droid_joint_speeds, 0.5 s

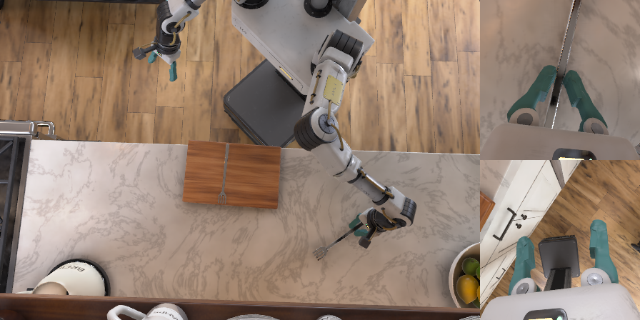R joints -90 20 -95 127 -139 -36 -37, 444 -155 155, 41 4 -91, 10 -99 0, 72. L joints 19 70 -72 90 -88 -84 -118, 339 583 47, 41 -7 -91, -18 -98 0, 11. Torso joints 687. Camera 601 336 1243, -12 -12 -99, -73 68 1

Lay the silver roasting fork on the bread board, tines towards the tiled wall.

[-0.02, 0.01, -0.01, 0.00, 0.00, -0.01, 0.01, 0.00, -1.02, -0.23, -0.32, 0.76, 0.03, 0.33, 0.66, 1.00, -0.001]
